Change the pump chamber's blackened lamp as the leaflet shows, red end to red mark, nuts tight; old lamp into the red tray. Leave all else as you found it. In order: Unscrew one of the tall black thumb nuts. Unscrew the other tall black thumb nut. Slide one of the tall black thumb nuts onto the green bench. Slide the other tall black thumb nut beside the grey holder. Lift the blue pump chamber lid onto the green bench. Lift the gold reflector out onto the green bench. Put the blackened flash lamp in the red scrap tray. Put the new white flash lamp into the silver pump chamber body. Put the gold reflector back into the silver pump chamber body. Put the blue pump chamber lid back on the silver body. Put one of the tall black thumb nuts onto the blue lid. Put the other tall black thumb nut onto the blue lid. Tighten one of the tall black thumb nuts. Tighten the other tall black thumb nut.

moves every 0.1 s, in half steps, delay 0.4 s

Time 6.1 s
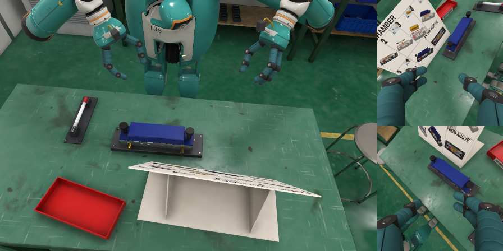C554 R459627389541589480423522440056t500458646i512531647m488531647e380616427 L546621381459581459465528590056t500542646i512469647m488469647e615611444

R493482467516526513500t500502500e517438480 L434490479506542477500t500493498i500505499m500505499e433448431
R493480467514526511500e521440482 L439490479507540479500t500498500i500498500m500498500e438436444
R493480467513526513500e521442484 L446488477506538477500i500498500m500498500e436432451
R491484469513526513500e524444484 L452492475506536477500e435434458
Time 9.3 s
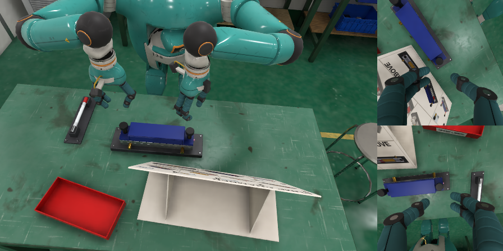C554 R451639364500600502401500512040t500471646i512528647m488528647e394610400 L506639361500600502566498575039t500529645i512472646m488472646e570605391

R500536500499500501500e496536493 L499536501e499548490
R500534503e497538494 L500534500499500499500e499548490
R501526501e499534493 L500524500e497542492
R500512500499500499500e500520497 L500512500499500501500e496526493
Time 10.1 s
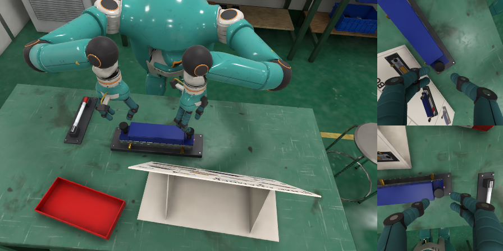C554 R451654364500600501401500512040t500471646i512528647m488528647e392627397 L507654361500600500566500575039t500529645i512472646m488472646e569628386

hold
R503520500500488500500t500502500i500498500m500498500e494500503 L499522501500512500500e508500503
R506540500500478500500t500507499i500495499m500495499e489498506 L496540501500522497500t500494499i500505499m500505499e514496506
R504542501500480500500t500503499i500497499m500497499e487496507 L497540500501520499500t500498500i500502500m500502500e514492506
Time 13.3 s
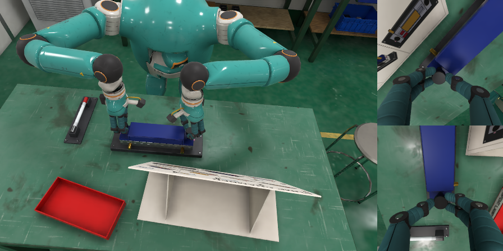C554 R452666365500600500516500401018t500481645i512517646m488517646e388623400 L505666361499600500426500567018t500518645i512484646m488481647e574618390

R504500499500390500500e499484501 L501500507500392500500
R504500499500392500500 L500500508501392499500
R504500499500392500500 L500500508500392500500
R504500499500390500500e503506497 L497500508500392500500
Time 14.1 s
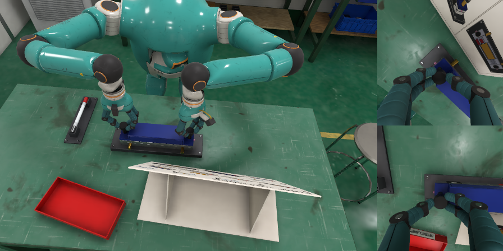C554 R452666364500600500597500525018t500481645i512516646m488516646e388624400 L506665360500600499441499420018t500518645i512485646m488482646e575613391

R503500500500390500500 L494500506500392500500e494484503
R503500500501390501500 L494500506500392500500e497488503
R501500501500392500500t500517493i500489496m500489496 L493500504499392501500t500483493i500510496m500514495e497488503
R501500501500392500500t500506498i500496499m500496499 L494500503499390501500t500494498i500503499m500505499e494486503
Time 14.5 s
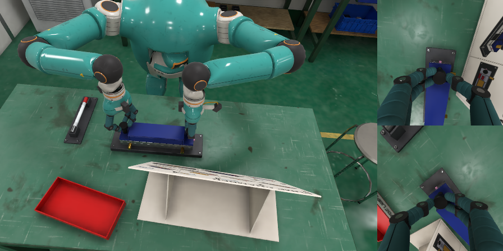C554 R452666364500600500546500589018t500481645i512516646m488516646e388623400 L507665361500600499520499402018t500519645i512485646m488483646e575610392

R501500501500398500500t500499500i500501500m500501500 L494500503500398500500t500501500i500499500m500499500
R501500501500436500500t500498500i500502500m500502500 L496502501501438501500t500502500i500498500m500498500
R500500500500478500500t500497500i500503500m500503500 Lt500502500i500496500m500496500
Rt500497500i500503500m500503500 L499502501500496500500t500502500i500495500m500495500
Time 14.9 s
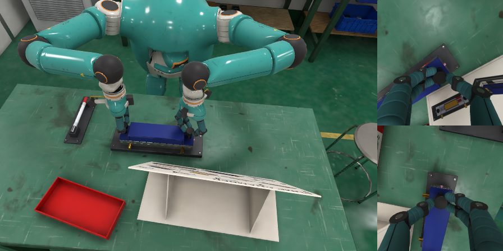C554 R452666364500600500465500594019t500481645i512517646m488517646e388624399 L507665361500600499586499449018t500519645i512485646m488482646e574607393

Lt500504500i500493501
Ri500503500m500503500 Lt500504500m500497500
R500500500500508500500t500499500m500503500 L500498500500508500500t500502500
R500500500500546500500t500499500i500502500e497490503 L500498500500548500500t500499500i500498500
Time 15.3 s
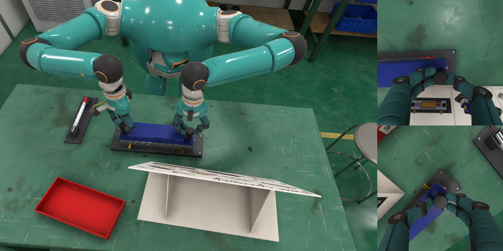C554 R452666364500600500432500573024t500478645i512519646m488519646e388625399 L506665361500600500599500485024t500523645i512483646m488480646e574606393

R500500500500588500500t500499500i500502500m500502500 L500500500500588500500t500499500
R500500500500606500500 L500502500501606501500
R500500500500608500500t500499500 L500502500501608501500e503512497
R500500500500608500500e499490501 L501500499500608500500
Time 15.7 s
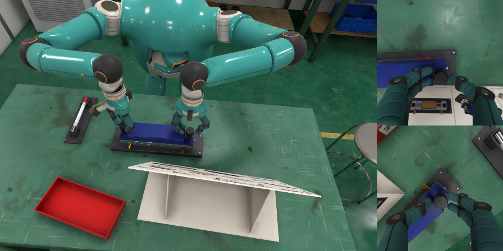C554 R452666364500600500438500578030t500476645i512523646m488523646e388624399 L506665362500600500598500478033t500527646i512477647m488476647e574606393

R500500500499610499500 L500498500500610500500
R500500500499610499500e500488503 L500500500500610500500
R500500500500608500500 L499502499500608500500
R500500500500608500500 L500500500501608499500
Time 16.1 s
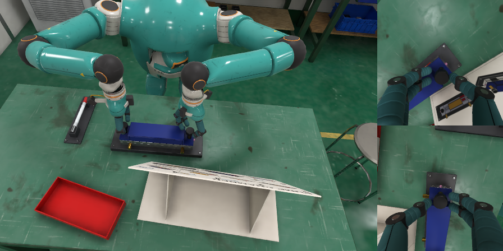C554 R452666364500600500502500600032t500475645i512524646m488524646e388623399 L506666362500600500561500421033t500526646i512476647m488476647e574609393

R500500500500610500500e497488503 L500500500501610499500e500510497
R499500501500610500500 L500500500500610500500
R500500500499608499500 L500500500501608501500
R500500500499608499500 L500500500501608501500e501508499
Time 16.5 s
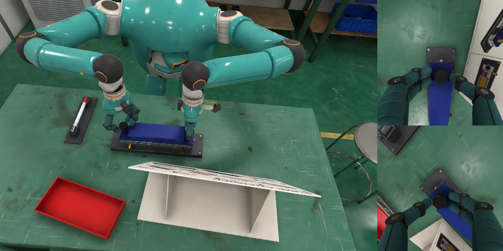C554 R452666364500600500582500558033t500475645i512524646m488524646e388621400 L506665361500600500472500404033t500526646i512476647m488476647e575613391

R500500500500610500500 L500500500500610500500
R500500500501610499500e499486504 L500500500500610500500
R500500500499608499500 L500500500501608499500
R500500500499608499500 L500500500500608500500
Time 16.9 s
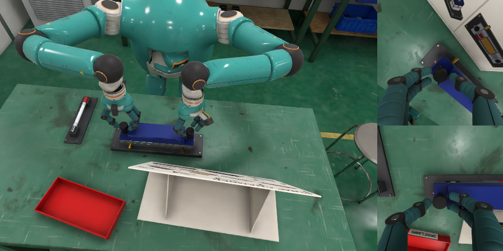C554 R452666364500600500598500478033t500475645i512524646m488524646e388619401 L506666361500600501410500456033t500526646i512476647m488476647e575615391

R500500500500610500500 L500500500500610500500e497506497
R500500500500610500500 L500500500501610501500
R500500500499608499500e499488504 L500500500503608500500
R500502500500608500500 L500502500501608499500
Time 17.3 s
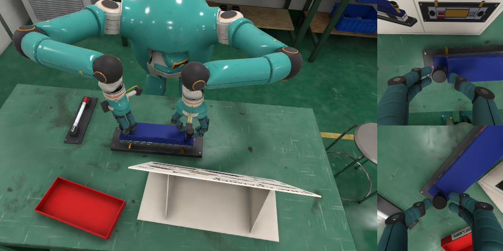C554 R452666364500600500558500418033t500475645i512524646m488524646e387617401 L506665361500600500404500528033t500526646i512476647m488476647e574617390

R500498500500610500500 L500500500500610500500
R500500500500610500500e500484506 L500500500500610500500e500504497
R500500500499608499500t500503500i500497500m500497500 L500500500500608500500t500496500i500504500m500504500
R500498500499608499500t500507500i500493500m500493500 L500498500500608500500t500495500i500505500m500505500
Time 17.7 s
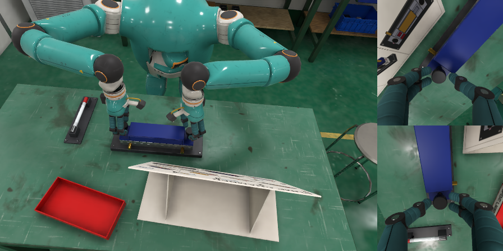C554 R452666364500600500468500405033t500475645i512524646m488524646e388614402 L506665361500600501466499594033t500526646i512476647m488476647e574620389

R500500500500602500500t500505499i500496499m500496499 L500500500501602499500t500495500i500505500m500505500
R500500500500564500500t500501500i500498500m500498500 L500502500501564499500t500495500i500505500m500505500
Rt500499501i500496501m500496501 Lt500499500i500505500m500505500
Ri500497501m500497501 Lt500496498i500502499m500503499
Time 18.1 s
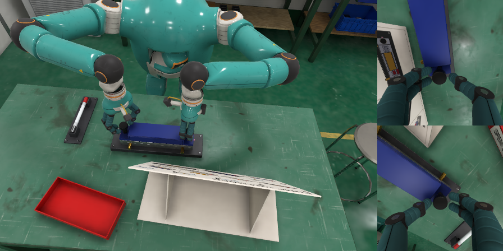C554 R452666364500600500408500460030t500476645i512523646m488523646e388611403 L506665361500600500546500589029t500524646i512478647m488478647e574622389

Rt500499500i500496500m500496500 Lt500487495i500508497m500509497
R500502500500492500500t500506498i500496498m500496498 L500500500500492500500t500479491i500513495m500515494
R500502500500454500500t500515495i500490496m500490496e500500500 L500498500499454501500e501490501
R501500499500412500500t500519493i500486495m500486495 L499498499499412501500t500483493i500509496m500513495
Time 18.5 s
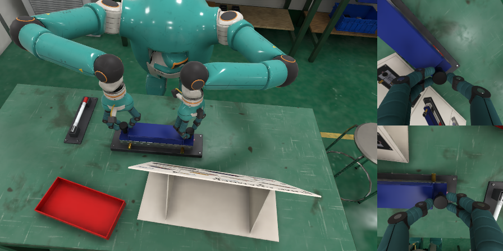C554 R452666364500600500400500497024t500478646i512519647m488519647e388611403 L506665362501600500577500564022t500521646i512483647m488481647e574623389

R500498500500394500500t500517493i500488495m500488495 L499498499500394500500t500488496i500506498m500510497
R500500500500392500500t500516494i500487496e501510496 L500498500500392500500
R501500499500392500500t500515494i500488496m500488496 L500498500500392500500t500486495i500507498m500512496
R501498499500390500500 L501500501499390501500t500485494i500508497m500513495e504488504
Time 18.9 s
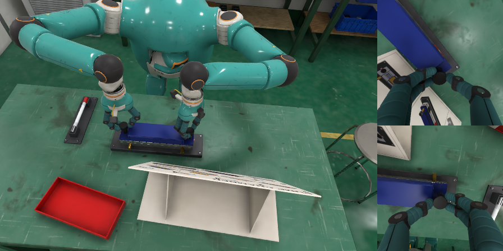C554 R452666364500600500404500473019t500480645i512517646m488516646e388611403 L506666362500600500559500581018t500519645i512485646m488482646e574621389

R501498499500390500500i500489496m500489496 L501500501499390501500i500509497m500514495
R501500499500392500500e499508499 L501500501500392500500
R501500499500392500500 L503500503501392499500
R501498499500390500500 L503500503500390500500
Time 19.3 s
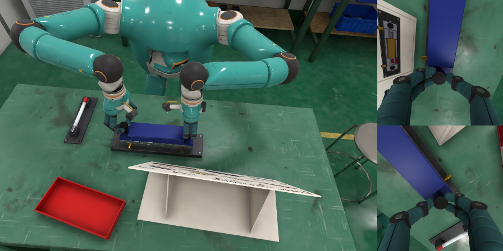C554 R452666364500600500446500416019t500480645i512516646m488516646e387613402 L506665361500600500490500600019t500518645i512484646m488481647e574620389

R501498499500390500500 L503500503500390500500e501484504
R501498499499390501500 L503500506500392500500
R503498500499390501500e503506497 L501500507500392500500
R503498500500392500500 L501500507500390500500
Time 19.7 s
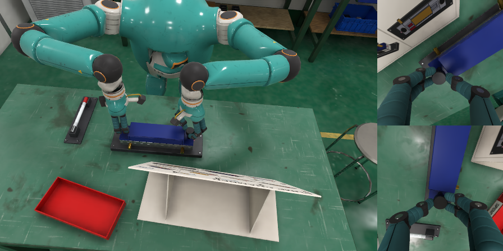C554 R452666364501600500536500407019t500480645i512516646m488516646e387617401 L505665361500600500414500551018t500518645i512484646m488481647e574618390

R503498500500392500500 L500500508500390500500
R503498500500390500500e503506497 L499500507500392500500e503484506
R503498500500390500500 L497500508501392501500
R503498500500390500500 L497500508501392501500
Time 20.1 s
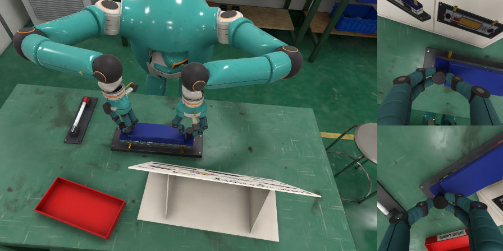C554 R452666364500600500593500464019t500480645i512516646m488516646e387619401 L506665360500600500405500470018t500518645i512484646m488481647e575615391

R503498500500390500500t500515495m500490497 L496500507500392500500
R503498500500392500500e504502499 L496500507500392500500
R501498501499392501500 L494500506500392500500
R501500501500390500500 L494500506500392500500i500507497m500511495e496482504
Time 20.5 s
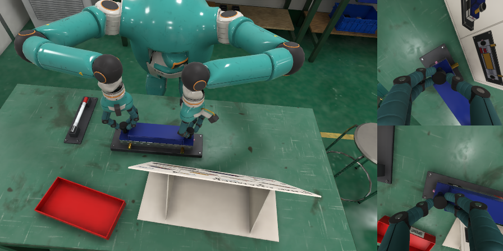C554 R452666364500600501589499545019t500480645i512516646m488516646e388621400 L506665361500600500459499409018t500519645i512485646m488482646e575612392

R501500501500390500500 L493500504499390501500e497480506
R501498501500390500500t500511496i500492497m500492497 L494500503499390501500t500488496i500505498m500508497e497482506
R500500500500390500500t500504499i500497499m500497499 L494498503499392501500t500496499i500502500m500503500
R500500500500398500500t500499500i500501500m500501500 L494498503500400500500t500501500i500499500m500499500
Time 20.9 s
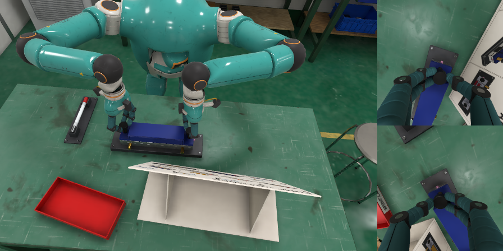C554 R452666364500600500527500596019t500480645i512516646m488516646e388623400 L507665361501600500539499408018t500520645i512485646m488483646e574609392

R500500500500438500500t500498500i500502500m500502500 L496500501501438501500t500502500i500498500m500498500
R500500500500478500500t500497500i500503500m500503500 L497500500501478501500t500502500i500496500m500497500
Rt500496500i500504500m500504500 Lt500503499i500495500m500495500
Ri500505500m500506500 Lt500503499i500493500
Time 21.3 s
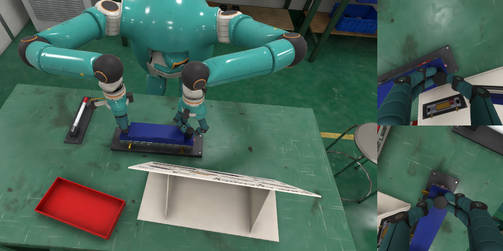C554 R452666364500600500447500585020t500480646i512517646m488517646e388625399 L506665361501600499594499467020t500521646i512485646m488482646e574606393

Lt500503499m500497500
R500500500500508500500 L500500500500508500500t500501500m500498500
R500500500500548500500e497488503 L500500500500546500500i500498501
R500500500500588500500 L500500500500588500500t500499501
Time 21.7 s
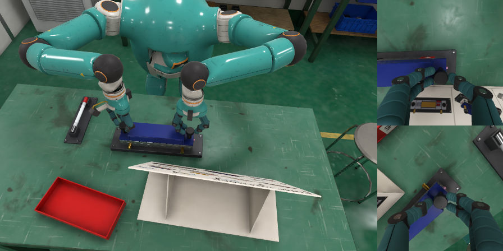C554 R452666364500600500432500573028t500476646i512521646m488521647e388625399 L506665361500600500599500485028t500525645i512481646m488478646e574606393

R500500500500604500500 L500500500500606500500
R500500500500608500500 L500502500500608500500e503510497
R500500500500610500500 L500502500500610500500
R500500500500610500500 L500500500501610501500
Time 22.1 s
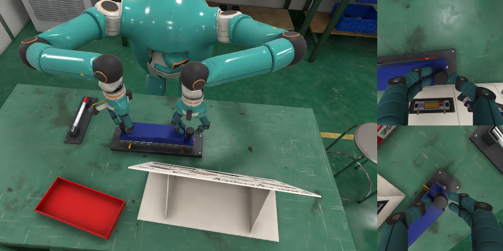C554 R452666364500600500453500588033t500475646i512524646m488524647e388624399 L506665361500600500592500461033t500526645i512476646m488476646e574607393

R500500500500608500500e499486504 L501500499501608501500
R500500500499608499500 L501500499500608500500
R500500500499610499500 L500500500500610500500
R500500500500610500500 L499500501500610500500e496508496
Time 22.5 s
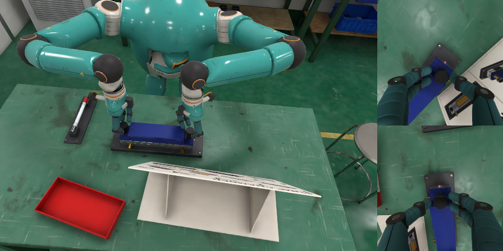C554 R452666364500600500533500595033t500475646i512524646m488525647e388623400 L506665362500600500533500406033t500526646i512476647m488476646e575610392

R500500500500610500500 L500500500500608500500
R500500500500608500500e500488503 L500500500500608500500
R500500500500608497500 L500500500500608500500
R500498500499610499500 L500500500501610499500e496508496
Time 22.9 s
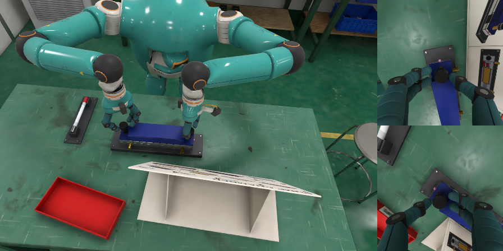C554 R452666364500600500592500539033t500475646i512524646m488525647e388620400 L506665361499600500452500412033t500526646i512476647m488476646e575613391

R500500500500610500500 L500500500501610499500
R500500500500608500500 L500500500501608501500
R500502500500608500500e499486504 L500500500501608501500
R500500500499608499500 L500500500500610500500
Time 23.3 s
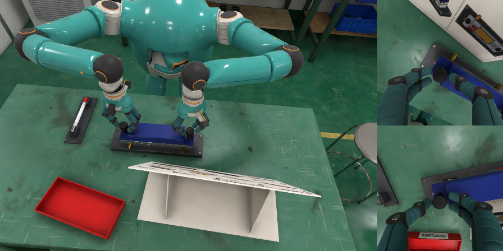C554 R452666364500600500591500458033t500475646i512524646m488525647e388618401 L506665362500600500403500476033t500526646i512476647m488476646e574616390

R500500500499610499500 L500500500500610500500
R500500500500610500500 L500500500500608500500e500502500
R500500500500608500500e501484504 L501500499501608499500
R500500500499608499500 L500500500501610499500
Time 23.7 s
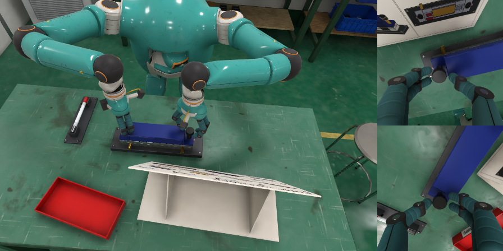C554 R452665364500600500530500405033t500475646i512524646m488525647e388615402 L506665361500600500417500556033t500526646i512476647m488476646e574618390

R500498500499610499500 L499498499501610501500
R500500500500610500500t500505500i500496500m500496500 L500502500501608501500t500495500i500505500m500504501
R500500500500608500500i500495500m500490500e503486503 L500500500500608500500t500494500m500510501
R500500500500600500500t500506500m500495500 L500500500500602500500t500494500i500506500m500505500
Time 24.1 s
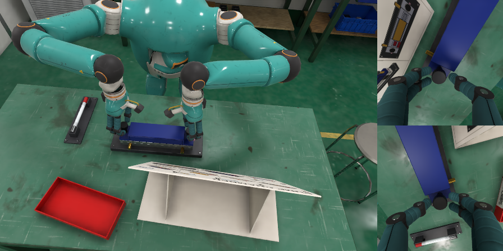C554 R452666364500600500450500414033t500475646i512524646m488525647e388613402 L506665361501600500486500599033t500526646i512476647m488476646e574619389

R499500501500564500500t500506500i500495500m500495500 L500500500500564500500t500494500i500506500m500506500
Rt500501500i500495500m500499500 Lt500498499i500501500m500503499
Rt500502499i500498500 Lt500493497i500504498m500507497
Rt500507497i500497498m500495498 Lt500487495i500507497m500512496
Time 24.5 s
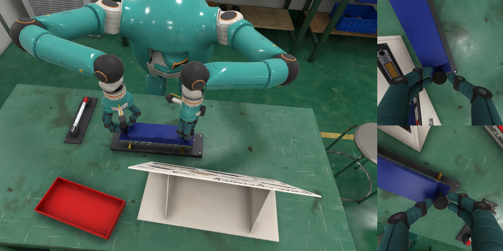C554 R452666364500600500405499469026t500478646i512521646m488521647e388611403 L506665361500600500555500583026t500522646i512479647m488479647e574622389

Rt500513495i500494497m500491497 Lt500484493i500510496m500513495
R500500500i500493497 Lt500486495i500507498m500511497
Rt500512496i500493498 L497498500t500489496i500504498m500509497
hold
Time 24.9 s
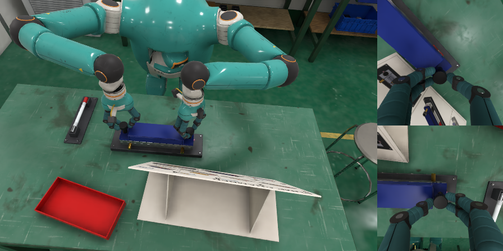C554 R452666364499600500400499497021t500480646i512518646m488518647e388610403 L506665361500600500576500565019t500520646i512484646m488483647e574623389

Rt500512496m500492497 Lt500488495i500506498m500511496
Ri500492498 Lt500486495i500507498m500512496
Rt500513495m500491497 Lt500485494i500508497m500513495
hold
R499500499500476500500i500492497 L497498500500476500500
R499500499500432500500t500514495 L497498500500432500500
R499498499500402500500i500491497m500490497e499508499 L497498500500402500500e500484500
R499498499500392500500t500516494i500490497m500489496 L497498500500392500500
R499500499500390500500 L499498501500390500500
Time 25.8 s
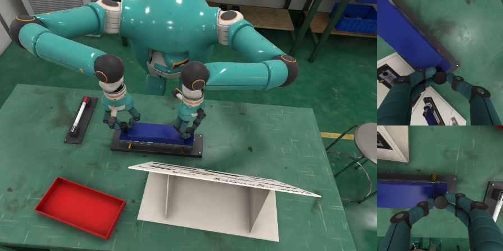C554 R452666364499600500401499489019t500481645i512518646m488517646e388611403 L506665361500600500571500570019t500519645i512485645m488483647e574622389

R500500497500390500500e499508499 L499498501500390500500
R500498497500390500500 L499498501497390500500
R500498497500390500500 L499498501497390500500
R501498499500390500500 L499498501500390500500e501484504
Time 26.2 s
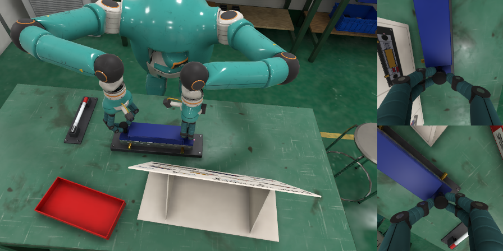C554 R452666365500600500429500429019t500481645i512517646m488517646e388612402 L506665361500600500511500599019t500519645i512484646m488482647e574620389

R501498499500390500500 L500498503501390501500
R503498497500390500500e503504497 L500498503500390500500
R503498497500390500500 L500498503500390500500
R501498499500390500500 L500498506500390500500
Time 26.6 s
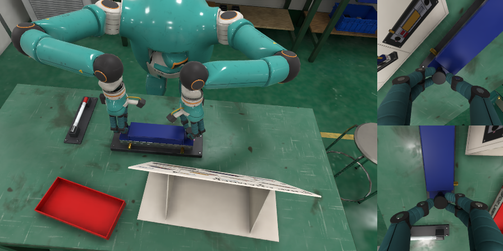C554 R452666365500600500515500401019t500481646i512517646m488517646e387616402 L505665361500600500426500568018t500518645i512483646m488481647e574618390

R503498500500390500500 L500498506500390500500
R503498500500390500500e504508496 L500498506500392500500
R503498500500388500500 L499498507500392500500
R503498500500388500500 L499498507500390500500e500480506
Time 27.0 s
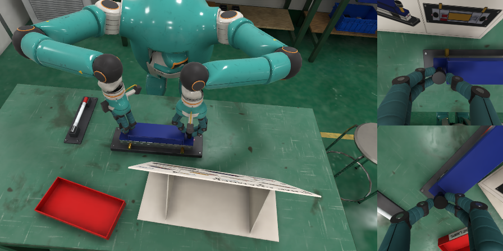C554 R452665364500600500583500445019t500481646i512517646m488516646e387618401 L506665361500600500400500490018t500518645i512483646m488482647e574616390

R503498500500390500500 L497498508500390500500
R503498500500390500500e503508497 L496498507500390500500
R504498501500390500500 L496498507499390501500
R503498503500390500500e501504499 L494498506499390501500
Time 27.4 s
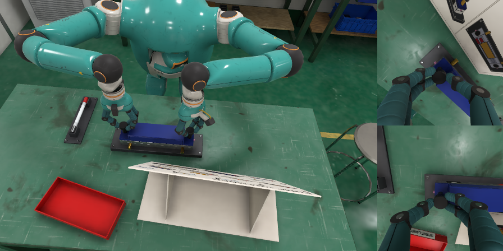C554 R452665364500600500599500515019t500481646i512517646m488516646e387620401 L506665360500600500432500427018t500519645i512484646m488482647e574614391

R501498501500390500500 L494498506500392500500
R501498501500388500500 L494498506500392500500
R501498501500390500500 L494498503500390500500
R501498501500390500500t500508497i500495498m500495498e501504499 L494498503499390501500t500492497i500503499m500506498e497482506
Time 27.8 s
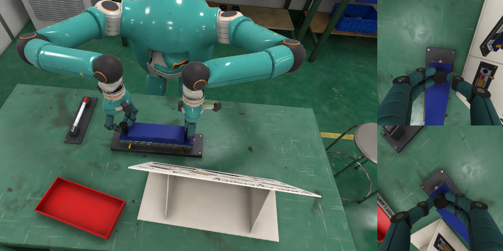C554 R452665364500600500547500588019t500481646i512517646m488516646e388622400 L506665361500600499520499402018t500520645i512485645m488483646e575610392

R501498501500390500500t500499500i500499500m500499500 L494498503499390501500t500499500i500499500m500499500
R499498501500416500500t500498500i500501500m500501500 L496498501500416500500t500501500i500498500m500498500
R499500501500460500500t500497500i500502500m500502500 L496500501500460500500t500501500i500496500m500497500
Rt500497500i500504500m500504500 L499500501t500502499i500496500m500496500
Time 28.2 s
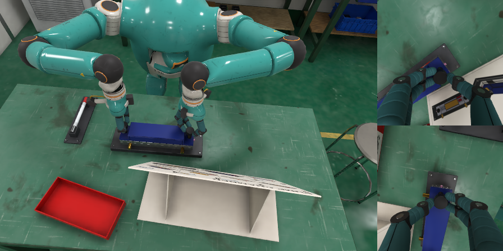C554 R452665364500600500465500594019t500481646i512517646m488517646e388624399 L506665361501600499586499448019t500521645i512485645m488484646e574607393

R500500500t500496500i500505500m500506500 Lt500502499i500494500m500494500
Lt500502499i500495501
Li500496501
Li500497501
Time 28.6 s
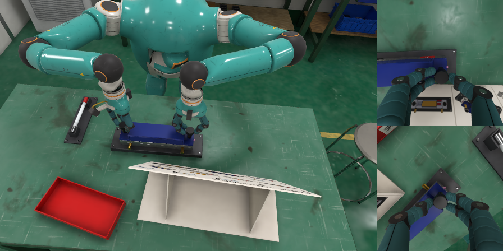C554 R452665364500600500432500573024t500478646i512519646m488519646e388625399 L505665361501600499599499485025t500524646i512483645m488481646e573606393

Ri500501500 L503502500t500499500m500499500
hold
hold
hold
R500500500500546500500 L500500500501546501500
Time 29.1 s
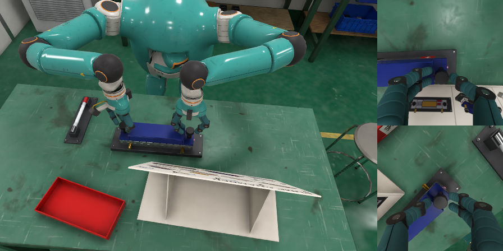C554 R452665364500600500432500573032t500474646i512524647m488524647e388625399 L505665361500600499599499484033t500527645i512477646m488476646e573606393

R500500500500592500500e497490503 L500500500501592501500
R500500500500608500500 L500500500500606500500
R500500500500610500500 L500500500500608500500e500508497
R500500500499610499500 L500500500501610499500
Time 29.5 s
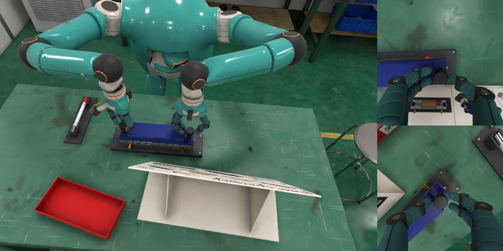C554 R452665364500600500436500577033t500474646i512524647m488524647e388625399 L506665361500600500598500479032t500525645i512476646m488476646e574606393

R500500500499608499500e499490501 L500500500500610500500
R500500500500608500500 L500500500501610501500
R500500500500610500500e500488503 L500500500500608500500
R500502500501608499500 L500502500500608500500
